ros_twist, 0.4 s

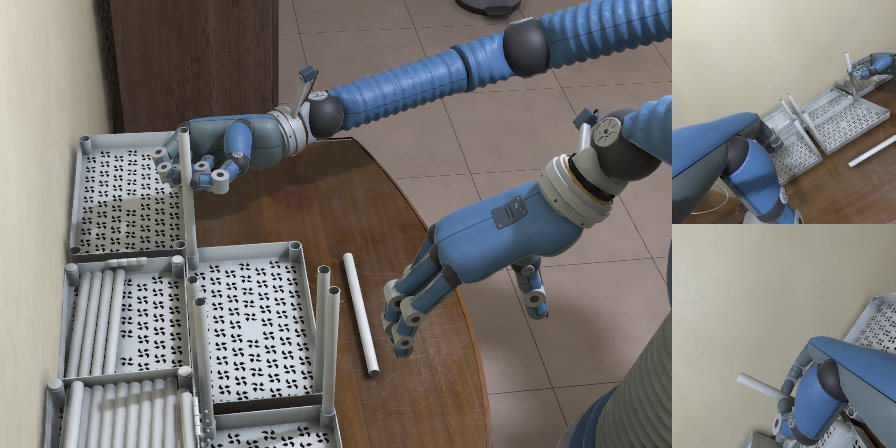R 995 -214 875, 43 90 2, 90 -42 -10, 0, tips 30 56 176, 33 90 178, 11 72 101, -19 69 90. L 646 219 993, 0 0 -100, -100 0 0, 154, tips 27 17 196, 37 -167 198, 7 -168 200, -22 -169 194. Camera 989 1123 1978, -13 -73 -67, -99 15 4

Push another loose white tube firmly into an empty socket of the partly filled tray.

right_twist: {linear: {x: -0.002, y: 0.003, z: -0.001}, angular: {x: -0.03, y: -0.01, z: 0.01}}
right_gripper: {position: 0.000}
right_thumb: {thumb_x: 0.000, thumb_y: 0.000, thumb_z: 0.000}
right_index: {index_x: 0.000, index_y: 0.000, index_z: 0.000}
right_middle: {middle_x: 0.000, middle_y: 0.000, middle_z: 0.000}
right_ring: {ring_x: 0.000, ring_y: 0.000, ring_z: 0.000}
left_twist: {linear: {x: 0.000, y: 0.000, z: 0.000}, angular: {x: 0.00, y: 0.00, z: 0.00}}
left_gripper: {position: 0.154}
left_thumb: {thumb_x: 0.000, thumb_y: 0.000, thumb_z: 0.000}
left_index: {index_x: 0.000, index_y: 0.000, index_z: 0.000}
left_middle: {middle_x: 0.000, middle_y: 0.000, middle_z: 0.000}
left_ring: {ring_x: 0.000, ring_y: 0.000, ring_z: 0.000}
